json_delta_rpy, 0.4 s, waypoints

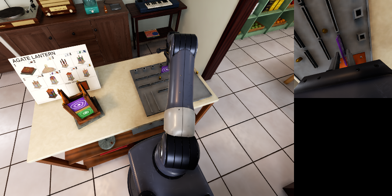R 643 -259 76, 1 0 -100, 100 0 1, 22. Base. Camera 8 129 757, 52 -18 -84, -33 -94 0

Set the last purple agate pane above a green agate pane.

{"arm": {"position": {"x": 0.0, "y": 0.1, "z": -0.9}, "grip": 0.00}, "base": {"forward": 0.0, "left": 0.1, "turn_left": 0.0}}
